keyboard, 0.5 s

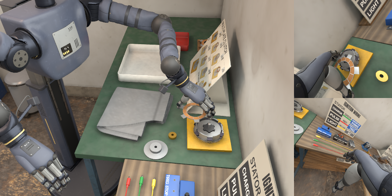R -299 653 443, 0 100 0, 87 0 -49, 96, tips 15 -12 123, 21 106 124, 4 106 125, -13 107 122, -28 104 102. L 162 761 786, 7 100 7, -87 2 50, 96, tips 15 20 119, 21 -117 117, 4 -117 119, -13 -112 119, -28 -109 99. Camera 1705, -2 65 76, 100 4 0

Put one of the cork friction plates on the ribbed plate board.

L> a69 f1 w92 k1 q13
